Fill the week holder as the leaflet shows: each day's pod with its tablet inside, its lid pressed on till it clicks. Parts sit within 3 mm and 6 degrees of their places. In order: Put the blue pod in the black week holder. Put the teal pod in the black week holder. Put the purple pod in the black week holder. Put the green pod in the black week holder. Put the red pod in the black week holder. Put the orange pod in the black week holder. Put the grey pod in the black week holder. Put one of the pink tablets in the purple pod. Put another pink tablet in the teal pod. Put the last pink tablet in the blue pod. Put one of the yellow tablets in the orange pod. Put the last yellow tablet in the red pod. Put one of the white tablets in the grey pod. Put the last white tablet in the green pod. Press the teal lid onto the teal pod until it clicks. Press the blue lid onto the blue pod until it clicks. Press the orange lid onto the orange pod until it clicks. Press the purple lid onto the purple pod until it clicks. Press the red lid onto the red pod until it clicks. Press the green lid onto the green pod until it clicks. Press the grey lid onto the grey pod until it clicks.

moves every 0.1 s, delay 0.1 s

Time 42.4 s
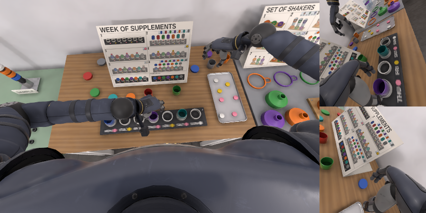C569 R563630361500600500428500570059t515510625i524583625m506584626r490540566l479539559e627568282 L494648302500600500419500442058t515490624i524416626m506417625r490460562l478460555e394595280 E494569

L528490535r500500502e528494530
L529494537r500500502l500500502e530496527
L529497536r500500502e531496524
L529500536
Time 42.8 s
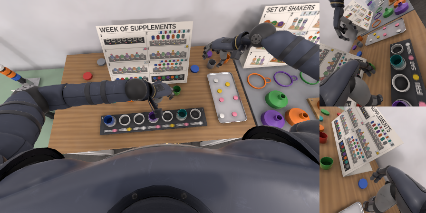C569 R563630361500600500428500570059t515510625i524583625m506584626r490540566l479539559e627568282 L506644316499600500419499442058t515490624i524417626m506417625r490460564l479462558e406592292 E494569

L529502536l500499501
L526506533
L522509527
L514512518
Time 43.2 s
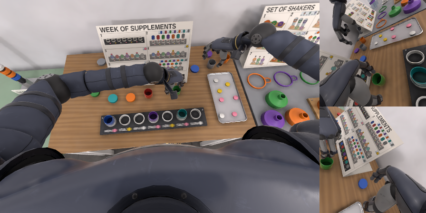C569 R563630361500600500428500570059t515510625i524583625m506584626r490540566l479539559e627568282 L518645332499600499419499442058t515490624i524417626m506417625r490460566l479461559e420591300 E494569

L507513510
L502509503
L500503500
hold
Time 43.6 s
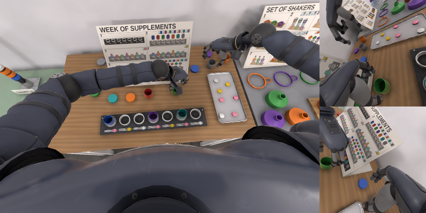C569 R563630361500600500428500570059t515510625i524583625m506584626r490540566l479539559e627568282 L523650337500600500419499442058t515490624i524417626m506417625r490460566l478461560e426592301 E494569

hold
L500512500t500494500i500505500m500505500
L500524500
L500523499i500505500m500505500
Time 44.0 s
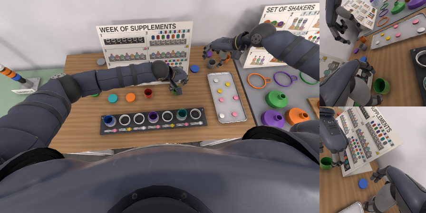C569 R563630361500600500428500570059t515510625i524583625m506584626r490540566l479539559e627568282 L523652337500600500419500442056t515489624i524418626m506418625r490460566l478461560e426593301 E494569

L500515499t500496500i500505500m500505500
L500507499t500496500i500506500m500505500
L500502500t500496500i500506500m500505500
Lt500496500i500506500m500505500
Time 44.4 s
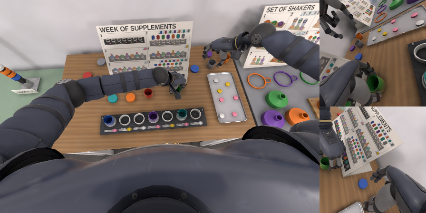C569 R563630361500600500428500570059t515510625i524583625m506584626r490540566l479539559e627568282 L523659337500600500419500442042t515482624i524425626m506425625r490460566l478461560e428597299 E494569

Lt500501500i500504500m500505500
Lt500497499i499503499m500501499
L499500500t501490499i499504499m500502499r500499498l500500498
Lt501483497i499506498m500504498r500500497l501500497
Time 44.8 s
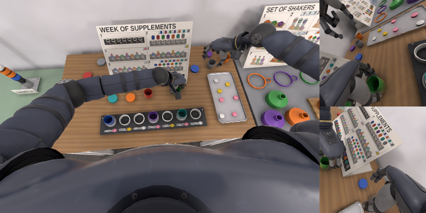C569 R563630361500600500428500570059t515510625i524583625m506584626r490540566l479539559e627568282 L523659337500600500419500442039t515483624i524429626m506428625r490460566l478461560e428597299 E494569

Lr500500497
L500498500t501485497i499509498m500507498r500500497l501499497
L499489499500499500500r500500497e496494504
L495479496r500500497l500500498
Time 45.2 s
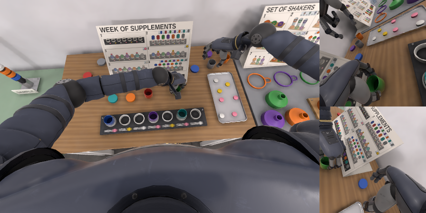C569 R563630361500600500428500570059t515510625i524583625m506584626r490540566l479539559e627568282 L523658337500600500419500441037t515480624i524429625m506428625r490460562l479460556e428596299 E494569

L486475488500498500500r500500497l500500498
L476476480500498500500
L467479474500498500500r500499498l500499498
L462484469500498500500
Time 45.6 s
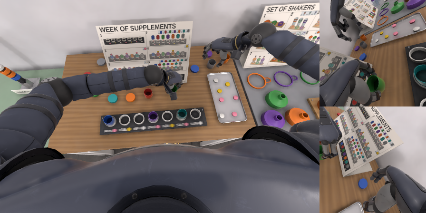C569 R563630361500600500428500570059t515510625i524583625m506584626r490540566l479539559e627568282 L515648331500600500421500439037t515480624i524429625m506428625r490460558l479460553e419593298 E494569

L460489467499498500500
L459492466499498500500r499499499l500499499e458493476
L459495466500498501500e459492473
L459498465499497501500e460492469
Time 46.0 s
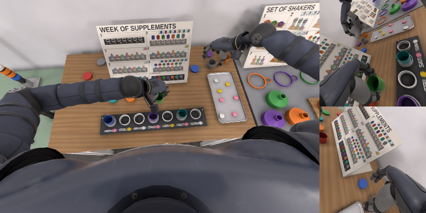C569 R563630361500600500428500570059t515510625i524583625m506584626r490540566l479539559e627568282 L497643316500600501423501436037t515480624i524429625m506428625r490458557l478459552e400592289 E494569

L459501465499497500500r500499499l500500499
L460504467
L467511473499498500500
L476517480
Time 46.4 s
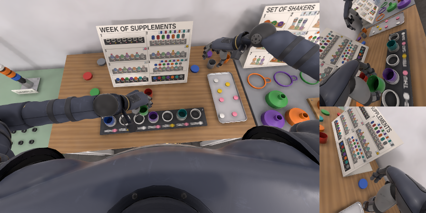C569 R563630361500600500428500570059t515510625i524583625m506584626r490540566l479539559e627568282 L479644302500600501425501434037t515480624i524429625m506428625r490458556l478458551e383588273 E494569

L487521489500498501500
L496522497
L501519500
L500515501
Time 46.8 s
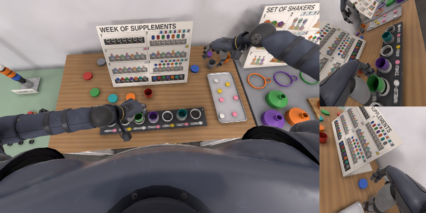C569 R563630361500600500428500570059t515510625i524583625m506584626r490540566l479539559e627568282 L475653297500600500427500432037t515480624i524429625m506428625r490457556l478458551e379588264 E494569

L499510500
L500506500
hold
hold
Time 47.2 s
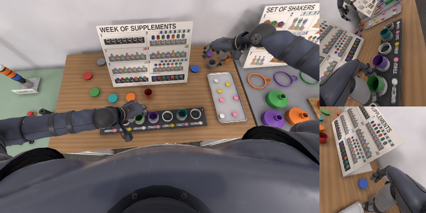C569 R563630361500600500428500570059t515510625i524583625m506584626r490540566l479539559e627568282 L475657298500600500427500432037t515480624i524429625m506428625r490457556l478458551e380590263 E494569

hold
Lt501493499i500504499m500503499
L500499500t500499500i500500501m500501500
L500498500t500501500i500498500m500498500
L500498500t500502500i500497500m500497500
L500496500t500503500i500496500m500496500
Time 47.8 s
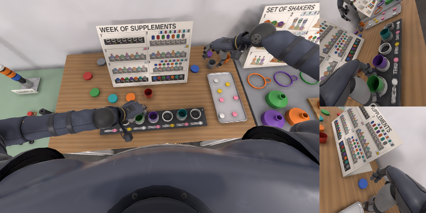C569 R563630361500600500428500570059t515510625i524583625m506584626r490540566l479539559e627568282 L475656297500600500427500432040t515482624i524428626m506427625r490457556l478458551e380590263 E494569

L500493500t500508500i500491500m500492500r500501502l500501501
L500487501t500507500i499491500m500492500r500503503l501503503
L501481503r500501506l501502505e497491507
L503479512r500501504e501490515
